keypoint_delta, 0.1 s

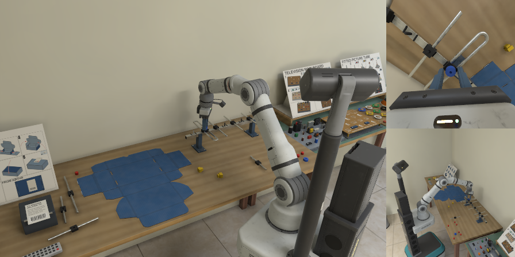R 82 872 1558, 0 100 0, -22 0 -97, 34. Base. Camera 1003, 1 49 87, 100 -2 0

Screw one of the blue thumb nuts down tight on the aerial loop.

R501500500471500499526500501 B500500500
